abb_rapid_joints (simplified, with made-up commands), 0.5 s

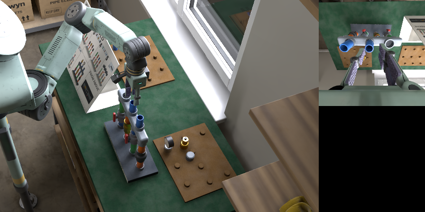R joints -42 116 59 109 54 107 101, 567 -138 1083, 0 0 -100, 1 100 0, 38. Torso joints 611. Base. Camera 121 -1113 2431, 30 53 -79, 91 -40 8
MoveAbsJ [-42.3,115.9,58.9,109.4,53.8,106.9,100.5], v10, fine, tool0;
g_MoveTo 37.9;
Set_torso [611.0];
Set_base [0.0,0.0,0.0];

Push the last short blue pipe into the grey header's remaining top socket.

MoveAbsJ [-53.9,112.2,57.9,106.4,58.2,111.3,108.4], v300, fine, tool0;
g_MoveTo 45.9;
Set_base [-0.2,0.2,0.0];
